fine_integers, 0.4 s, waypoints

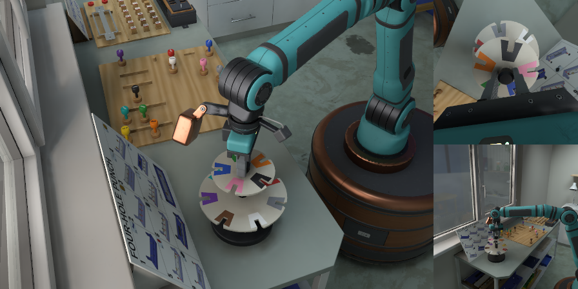R 767 329 204, 0 0 -100, 60 80 0, 31. Camera 1051 970 956, -23 -67 -70, -94 35 -2
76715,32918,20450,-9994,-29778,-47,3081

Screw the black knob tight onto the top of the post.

76721,32798,20486,-21647,-22774,-16,0
